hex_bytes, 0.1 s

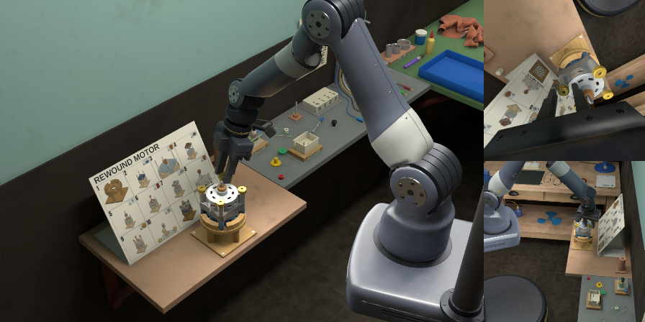R -54 1029 1264, -27 95 -15, 46 -1 -89, 31. Base. Camera 1189, -1 62 79, 100 1 0

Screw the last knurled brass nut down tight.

7FE80380480A8CE7FEB71800800800
